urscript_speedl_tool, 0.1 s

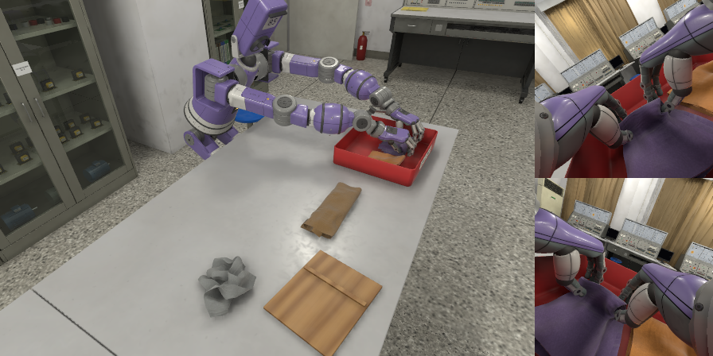R 507 713 1148, 46 89 8, 83 -39 -40, 19, tips 16 29 124, 21 61 127, 4 65 125, -13 67 122. L 554 715 1215, 23 92 -32, -67 39 64, 18, tips 16 -32 124, 22 -63 126, 3 -67 126, -14 -69 123. Base. Camera 1543, -2 59 81, 100 4 0

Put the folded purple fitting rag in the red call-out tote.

speedl(in_tool([-0.005, 0.018, -0.001, -0.07, 0.03, -0.05]), a=5) # right
rq_move(138) # right
set_thumb([0.000, 0.000, 0.000]) # right
set_index([0.000, 0.000, 0.000]) # right
set_middle([0.000, 0.000, 0.000]) # right
set_ring([0.006, 0.023, -0.006]) # right
speedl(in_tool([0.002, -0.016, -0.005, 0.05, 0.02, -0.01]), a=5) # left
rq_move(129) # left
set_thumb([-0.003, 0.034, -0.002]) # left
set_index([-0.003, -0.009, -0.004]) # left
set_middle([0.001, -0.012, 0.001]) # left
set_ring([0.004, -0.017, 0.001]) # left
set_base([0.000, 0.000, 0.00])
